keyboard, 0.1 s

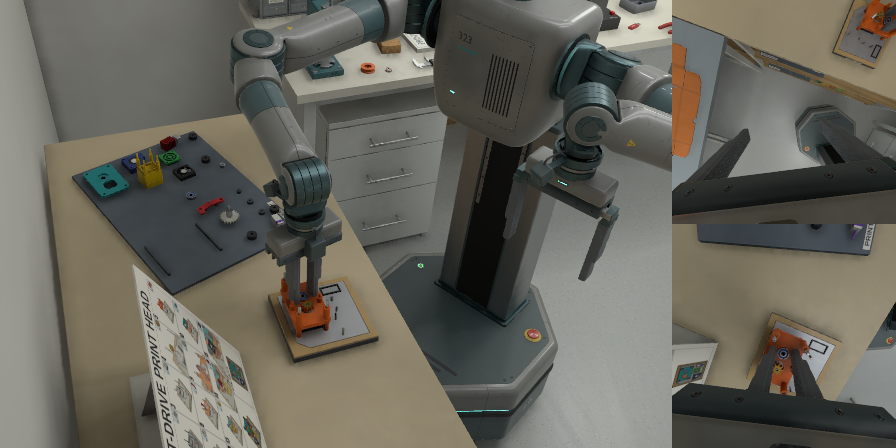R -20 980 927, 0 100 0, 82 0 57, 28. L 375 792 859, 0 100 0, -74 0 67, 128. Base. Camera 1043, 3 66 75, 100 -4 0

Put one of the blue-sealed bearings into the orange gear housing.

R> r2 z7
